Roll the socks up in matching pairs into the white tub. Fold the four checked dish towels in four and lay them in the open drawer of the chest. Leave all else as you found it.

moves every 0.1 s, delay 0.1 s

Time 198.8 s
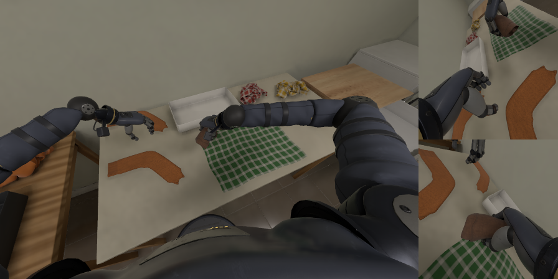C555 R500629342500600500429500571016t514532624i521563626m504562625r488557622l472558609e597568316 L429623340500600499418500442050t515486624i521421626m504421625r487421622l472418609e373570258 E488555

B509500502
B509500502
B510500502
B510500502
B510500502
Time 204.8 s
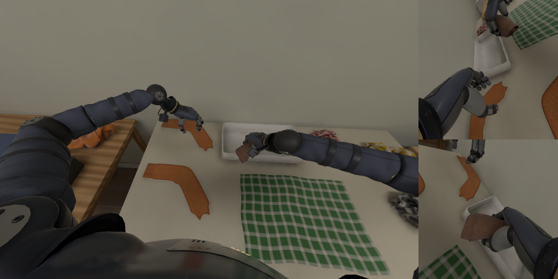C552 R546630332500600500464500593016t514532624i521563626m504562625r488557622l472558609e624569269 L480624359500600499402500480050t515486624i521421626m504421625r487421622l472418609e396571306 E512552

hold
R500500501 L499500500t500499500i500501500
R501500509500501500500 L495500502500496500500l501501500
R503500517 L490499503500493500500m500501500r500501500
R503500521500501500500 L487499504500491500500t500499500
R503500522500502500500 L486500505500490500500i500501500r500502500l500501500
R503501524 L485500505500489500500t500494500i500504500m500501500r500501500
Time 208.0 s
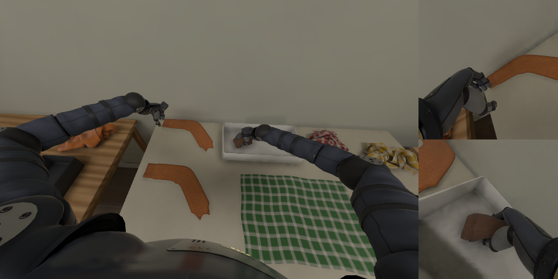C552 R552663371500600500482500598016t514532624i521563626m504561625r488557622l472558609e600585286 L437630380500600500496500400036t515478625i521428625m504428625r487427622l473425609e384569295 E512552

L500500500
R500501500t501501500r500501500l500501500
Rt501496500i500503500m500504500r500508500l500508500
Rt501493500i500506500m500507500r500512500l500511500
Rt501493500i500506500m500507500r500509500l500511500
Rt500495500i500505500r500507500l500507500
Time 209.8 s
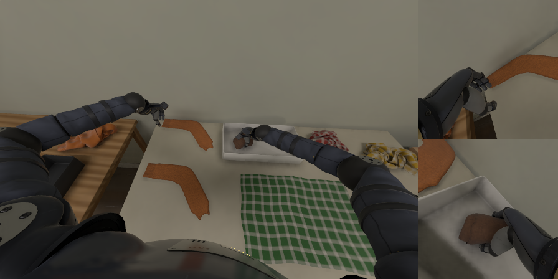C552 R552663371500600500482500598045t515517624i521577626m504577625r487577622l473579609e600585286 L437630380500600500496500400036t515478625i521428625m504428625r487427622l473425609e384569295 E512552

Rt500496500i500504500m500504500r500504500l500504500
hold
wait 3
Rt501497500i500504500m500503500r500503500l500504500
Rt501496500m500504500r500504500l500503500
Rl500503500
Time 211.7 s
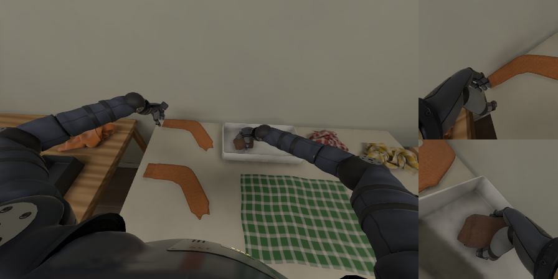C552 R552663371500600500482500598076t515501625i521592626m504592625r487593622l473592608e600585286 L437630380500600500496500400036t515478625i521428625m504428625r487427622l473425609e384569295 E512552

hold
hold
hold
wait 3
R500494500
R500488500
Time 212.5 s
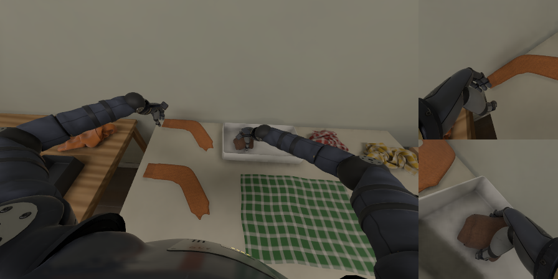C552 R552662371500600500482500598084t515497625i521596626m504596625r487596622l472596606e600585286 L437630380500600500496500400036t515478625i521428625m504428625r487427622l473425609e384569295 E512552

R500484500
R500482499
R500479500
R500478500e507486501
R499476500e507484502
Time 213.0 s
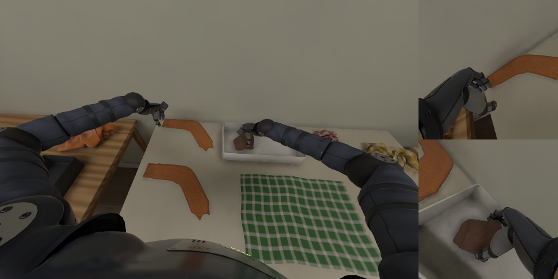C552 R552652371500600500482500598084t515497625i521596626m504596625r487596622l472596606e603579286 L437630380500600500496500400036t515478625i521428625m504428625r487427622l473425609e384569295 E512552

R499475499500498500500
R497475498
R495476498500498500500
R494479498500497500500
R495482499
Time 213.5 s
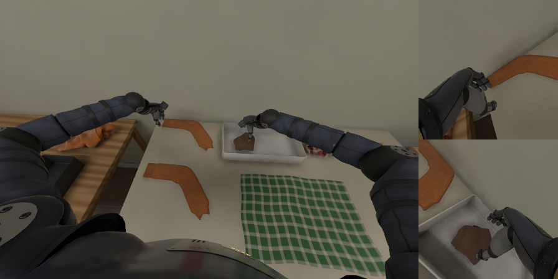C552 R550640370500600500479500598084t515497625i521596626m504596625r487596622l472596606e606574286 L437630380500600500496500400036t515478625i521428625m504428625r487427622l473425609e384569295 E512552

R495485499500498500500
R496487499
R498492499
hold
hold
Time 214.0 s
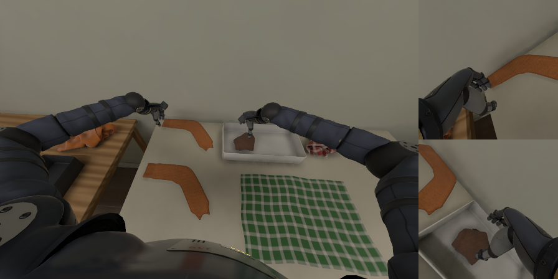C552 R548634370500600501477500597084t515497625i521596626m504596625r487596622l472596606e607570287 L437630380500600500496500400036t515478625i521428625m504428625r487427622l473425609e384569295 E512552

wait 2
Rt500498500i500503500m500501500r500501500
Rt500495499i500506499m500505500r500504500l500502499
Rt500492499i500508499m500508500r500507500l500504498
Rt500493499i500507499m500508500r500508500l500507496
Rt500495499m500506500r500507500l500507496
hold
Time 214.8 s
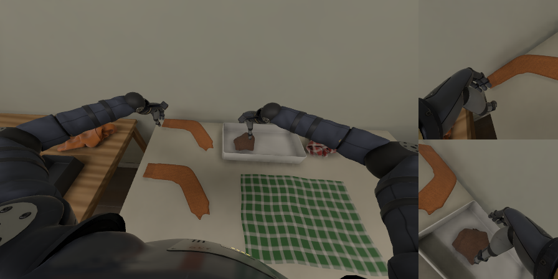C552 R548634370500600500477500597096t515489623i522605624m504605625r487604622l472599605e607570287 L437630380500600500496500400036t515478625i521428625m504428625r487427622l473425609e384569295 E512552

hold
Rl499504498
R496500500500499500500t500501501i499499501m501498500r500498500l499503499 L500500501500499500500
R488499500500498500500 L499500503
R482500500500498500500t500502501i500496502m500499500r500497500l500499500 L498500505t500501500m500499500
R480500500500497500500t500510502i500493502m500498500 L497501506500499500500
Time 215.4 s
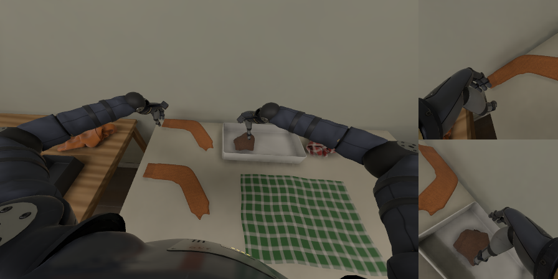C552 R546634370500600500475500597096t515488623i521605624m504605625r487605622l472603603e606571287 L437630381500600500497500400036t515478625i521428625m504428625r487427622l473425609e384569295 E512552

R478500499499497500500t500502500i500499500m500499500r500497500l500498501e489499507 L497501507i500499500l500499500
R477500499500497500500t500513503i500494501m500495500e487498509 L497502508500499500500
R475500500500496500500t500501500i500500499m500498500l500497502e486499509 L497502508500499500500r500499500
R474500500500496501500t500501500i500499500m499500500r500497500l500499501e485501509 L496504509500498500500
R472500500500496501500t500506501i500496500m500498500r500494500l500496502 L497505510t500501500
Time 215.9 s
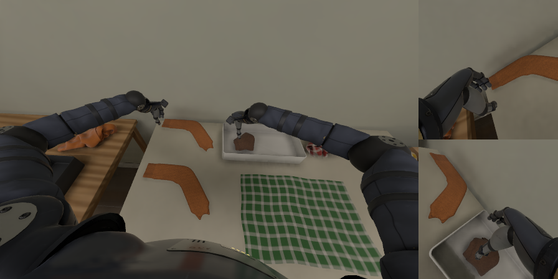C552 R532634369500600500469500595088t515497625i521598626m504601625r487602622l472600604e597571293 L435631385500600499499499400037t515479625i521427625m504427625r487427622l472424609e386570297 E512552

R471500500500496500500t500497500i500498500r500499500l500501499 L497506511501499501500
R471501501500495500500t500499500i500496500m500495500r500496500l500498501 L496507512501498501500i500499500m500499500l500499500
R472501501500495500500t500496498i500497499m500495500r500496500l500499501 L496507512500498500500
R472501501500495500500t500507499m500495500r500496500l500492504 L496508512500498500500t500501500r500499500
R473501501500495500500t500507499i500496500m500495500r500496500 L497509513
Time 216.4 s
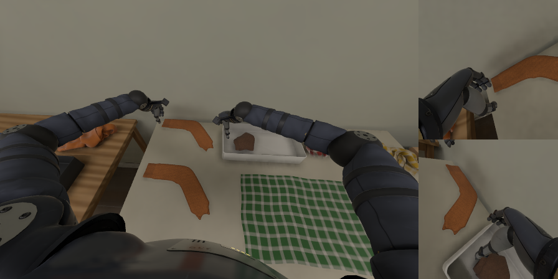C552 R517635370500600499461500592083t515497625i521593625m504597625r487595622l472598606e587572297 L433635392500600500502500400039t515480625i521426625m504426625r487426622l472424609e390572301 E512552

R475502501500495500500t500508499i500494500m500495500r500496500l500496502 L497510513500499500500
R478505501500496500500t500502499m500495500r500496500l501496501 L498511513500499500500
R480510501501496500500t500504500i500495500m500495500r500496500l501495501e483503504 L498512512
R481515501501496500500t500505500i500496500m500495500r500496500l500495501 L498515512
R483518502500497501500t500506500i500495500m500495500r500496500l499499499 L498516511
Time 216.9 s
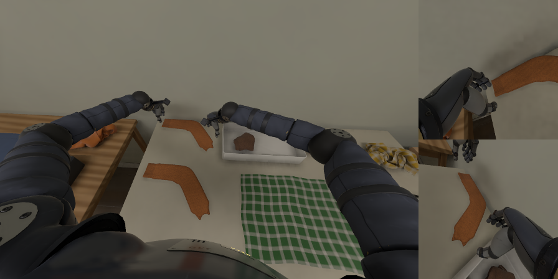C552 R505637370500600500454500589068t515505624i521586625m504590625r487590622l473587610e579574299 L432641398500600499503499400040t515481624i521426625m504426625r487425622l472423609e395575304 E512552

R486521502500497501500t500505500i500496500m500495500r500496500l499502499 L499517510
R488521502500497500500t500505500i500495500m500495500r500495500l499503498 L499516509
R489520501t500504500m500495500r500495500l499503498 L499515508
R490518502501498500500t500504500i500496500m500495500r500495500l499497498 L499514508
R492518502501498500500t500504500m500495500r500495500l499507498e486514496 L499514508
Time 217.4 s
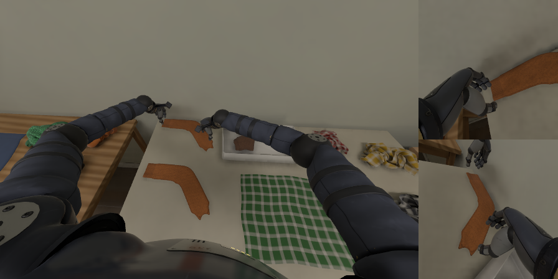C552 R497648371500600499449501586053t515513624i521579625m504582625r487583622l473582611e569580299 L431649403500600499503499400040t515481624i521426625m504426625r487425622l472423609e401579308 E512552

R494514501500498500500t500509499i500495499m500498499r500496500l499508498e489514495 L499511506
R497507500t500501500i500499500m500498500l500502499
Rt500506500i500496500m500497500l500492500 L500501500
Rt500497501i500502501m500499501
hold
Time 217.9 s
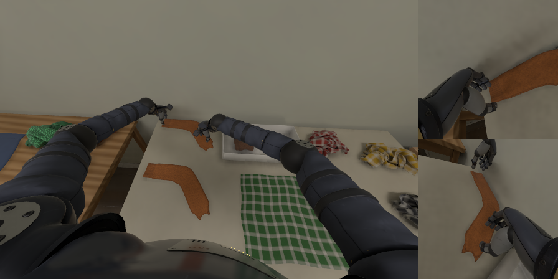C552 R495654372500600499447500585042t515519624i521575625m504577625r487578622l473584610e564584298 L430654406500600500503500400040t515481624i521426625m504426625r487425622l472423609e405581309 E512552

R501502500m500501500 L501501501
R500505501 L502505503
R500509501500501500500 L504509504
R499511500 L504511505e511502506
R499513500 L503513505
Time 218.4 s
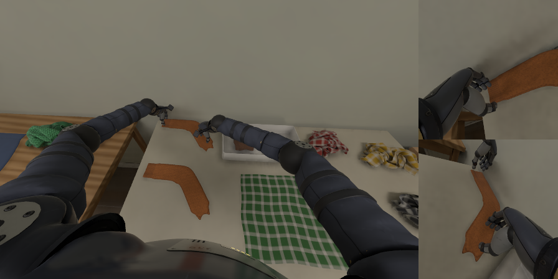C552 R495656372500600499447500585045t515517625i521577626m504577625r487578622l472580609e563586298 L431656407500600500503500400040t515481624i521426625m504426625r487425622l472423609e407582310 E512552

R500514500501500500500 L501513504
R501514500 L501513502
R500512500 L500511501
R500508500 L500508500
hold
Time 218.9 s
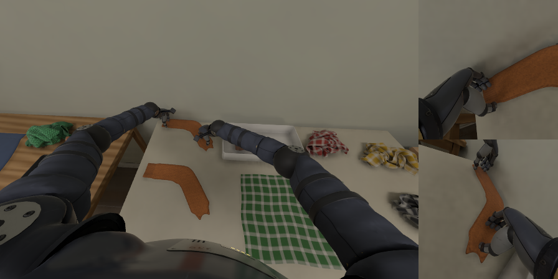C552 R495663372500600500448500585045t515517625i521577626m504577625r487578622l472580609e560589296 L432663409500600500503500400040t515481624i521426625m504426625r487425622l472423609e413585312 E512552

R500500500
L501500500
hold
hold
hold
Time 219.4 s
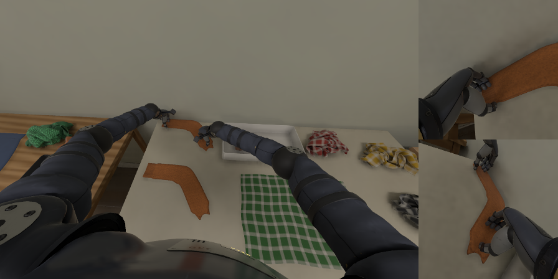C552 R494664372500600500448500585045t515517625i521577626m504577625r487578622l472580609e559589296 L432664409500600500504500400040t515481624i521426625m504426625r487425622l472423609e414585312 E512552

R500502500 L500501500
R501503500 L500502500
R500503500 L500503499
R500503500 L500504499
hold
Rt500502500i500498500r500495500l500495500 L500503500t500498500r500504500l500504500
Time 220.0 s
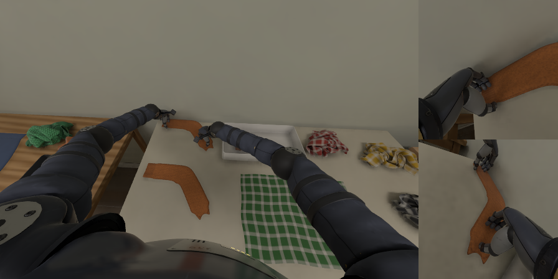C552 R494664373500600501448499585045t515517625i521577626m504577625r487578622l472580609e558590296 L432664409500600500504500400040t515481624i521426625m504426625r487425622l472423609e414586313 E512552

Rt500509499i500495499m500498500r500493500l500493500 Lt501491499i500504500m500502500r500506500l500506500
R501503500t501515497i500492498m500496499 Lt501484497i500507499m500504499
Rt501516497i500492499m500495499r500496500 Lt501484496i500508499m500505499r500503500
Rt501516496i500491499m500494499r500497500l500497500 L500504499t501486496i500509498m500505499r500503500l500503500
Rt501509498r500497500l500497500 Lt501494499m500504500r500504500l500503500
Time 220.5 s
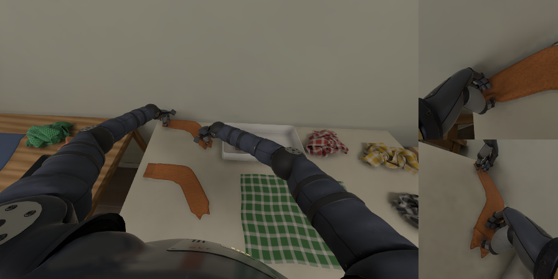C552 R494665373500600500448499585028t516529623i521570624m504573624r487571622l472573609e558590296 L432665409500600501503501400022t516467622i521432624m504430624r487431622l472429609e414586313 E512552

R500503499t500502500m500497500r500496500l500496500 Lt500501501i500502500r500504500l500504500
Rt500497502m500498501r500496500l501495500 Lt499506502i500498501r500503500l500503500
Rt499494502i500501501r500496500 Lt499506502m500500501r500503500l500503500
R501503500t499494502r500497500l500497500 Lt499505502
Li500498501
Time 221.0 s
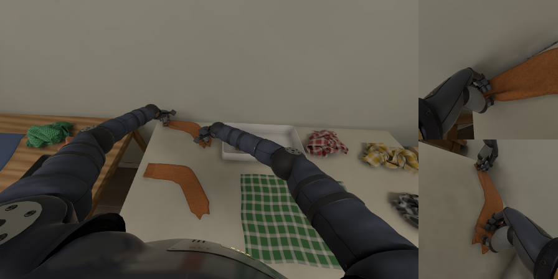C552 R494665373500600501448499585017t516535622i521564624m504568624r487565622l473567609e558590296 L432665409500600500503500400016t516466622i521436624m504434624r487436622l472434609e414586313 E512552

Rt500496501i500502500r500501500l500501500 L499504500t500504501i500497501m500499501r500499500l500499500
Rt500493501i500504501m500502501r500505500l500505500 Lt500506501i500497501m500498501r500495500l500496500
Rt500492501i500505501r500507500l500506500 Lt500507501i500496501r500494500l500494500
Rt500492501i500505501m500502501l500505500 Lt500506501
Rt500493501m500502500 L499504500t500505501i500496501m499497501
